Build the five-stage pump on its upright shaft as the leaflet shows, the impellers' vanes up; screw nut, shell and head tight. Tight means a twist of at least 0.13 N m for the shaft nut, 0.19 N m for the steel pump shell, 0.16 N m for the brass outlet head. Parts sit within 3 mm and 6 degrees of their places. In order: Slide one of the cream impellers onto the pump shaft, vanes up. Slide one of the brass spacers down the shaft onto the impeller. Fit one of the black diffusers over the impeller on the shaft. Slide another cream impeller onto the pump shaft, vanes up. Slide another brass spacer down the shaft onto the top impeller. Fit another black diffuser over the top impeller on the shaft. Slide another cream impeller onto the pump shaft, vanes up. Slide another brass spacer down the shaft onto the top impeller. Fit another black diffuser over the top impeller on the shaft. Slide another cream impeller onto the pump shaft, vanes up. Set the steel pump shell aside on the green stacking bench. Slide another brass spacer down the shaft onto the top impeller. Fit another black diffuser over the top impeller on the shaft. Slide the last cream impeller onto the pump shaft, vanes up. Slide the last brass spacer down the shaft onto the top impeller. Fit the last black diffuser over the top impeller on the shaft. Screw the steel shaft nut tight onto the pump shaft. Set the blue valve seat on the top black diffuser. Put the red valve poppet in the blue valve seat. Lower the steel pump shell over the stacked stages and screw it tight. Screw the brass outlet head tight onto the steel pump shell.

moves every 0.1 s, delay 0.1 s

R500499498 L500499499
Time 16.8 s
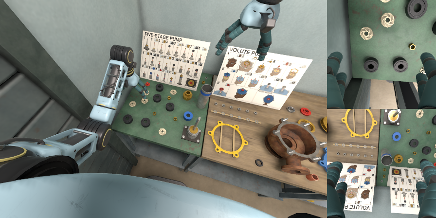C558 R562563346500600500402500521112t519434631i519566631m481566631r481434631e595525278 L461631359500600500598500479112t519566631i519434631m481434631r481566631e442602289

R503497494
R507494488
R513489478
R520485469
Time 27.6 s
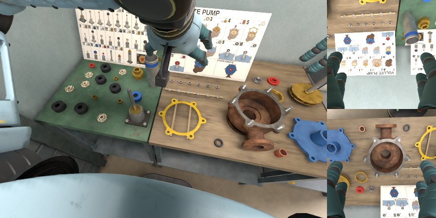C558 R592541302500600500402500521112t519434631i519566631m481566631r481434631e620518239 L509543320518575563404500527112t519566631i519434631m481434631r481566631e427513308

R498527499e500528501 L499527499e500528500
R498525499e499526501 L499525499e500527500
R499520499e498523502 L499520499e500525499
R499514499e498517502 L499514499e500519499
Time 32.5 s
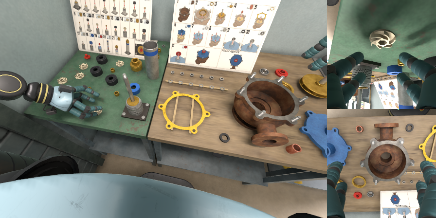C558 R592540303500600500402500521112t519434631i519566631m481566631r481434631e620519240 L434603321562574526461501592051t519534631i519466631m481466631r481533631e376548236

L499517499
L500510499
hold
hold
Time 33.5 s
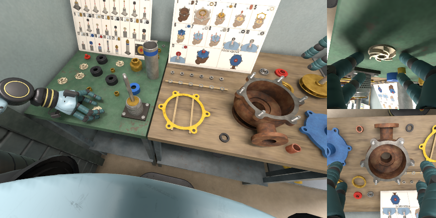C558 R592540303500600500402500521112t519434631i519566631m481566631r481434631e620519241 L434608322562574526461501592051t518533631i519466631m481468631r481532631e376548238

Lt500495500i500507500m500505500r500495500
Lt500498499i500503499m500502499r500498499
Lt500495499i500509498m500505498r500495498
Lt500493498i500512497m500508497r500492497
hold
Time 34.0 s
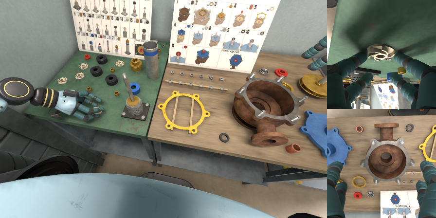C558 R592540303500600500402500521112t519434631i519566631m481566631r481434631e620519241 L434608322562574526461501592039t518526631i519471631m481479631r481521630e376548238

Lt501493499
Lt501493499i500512498m500503500r500497500
hold
hold
L499494499
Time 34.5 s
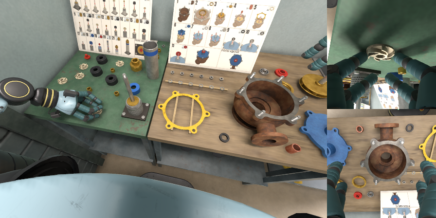C558 R592540303500600500402500521112t519434631i519566631m481566631r481434631e620519241 L434608322562574526461501592037t518525631i519472631m481486629r481513629e376548238

L500484499e501503494
L503469500501501500500e501502494
L508456499501503500500t500495499i500509498m500497500r500503500e501503499
L516447499500506500500t500496499i500508499m500496501r500504501e499503508
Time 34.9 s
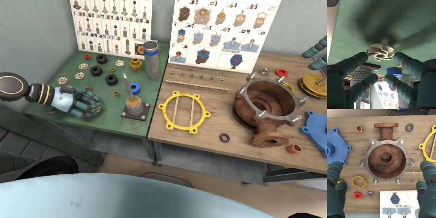C558 R592539303500600500402500521112t519434631i519566631m481566631r481434631e620519240 L434604321562574526461500592037t519525631i519472631m481487629r481513629e376549236

L522443499500509500500t500495499i500509498m500497500r500503500e497500517
L528441500500511500500t500494499i500510498m500500501r500501500e496499527
L532442499500513499500i500511497m500502499r500498499e496498534
L536443499500515499500t500493498i500512497m500503499r500497499e497496544
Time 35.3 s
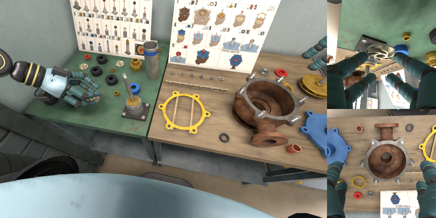C558 R592540303500600500402500521112t519434631i519566631m481566631r481434631e620519240 L440586322563575520469500595037t519526631i519472631m481484629r481516629e375549240

L539445498500517499500
L543447498500518499500
L546449499500519499500
L548454499500519499500
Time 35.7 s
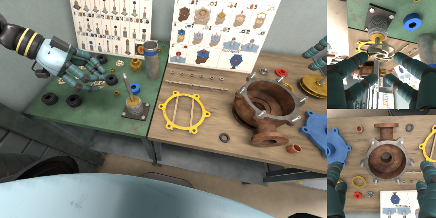C558 R592539303500600500402500521112t519434631i519566631m481566631r481434631e620519240 L454565321566575507489500599037t519525631i519472631m481486628r481513628e375547255

L548459499500519499500
L543470498500517499500
L536481498500515499500
L526494498501510499500
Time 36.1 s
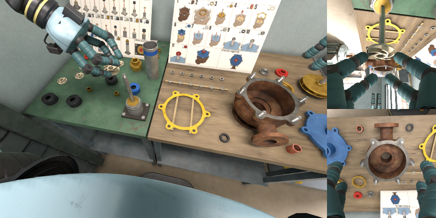C558 R592540302500600500402500521112t519434631i519566631m481566631r481434631e620519240 L469553321566575493510501600037t519525631i519472631m481487628r481513628e380542275

L516504498500507499500
L508506498t500494499i501510498m500499501r500501501
Lt500496500i501507499m500496502r500504502
Li501506499r500505502
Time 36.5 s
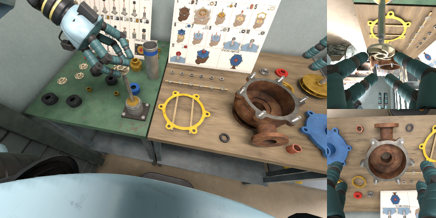C558 R592539302500600500402500521112t519434631i519566631m481566631r481434631e620519240 L475553320566574488518501598037t519526631i519472631m481486629r481514629e383541282

Li501506499m500496501
Li501506499
hold
L500501499
L500503499
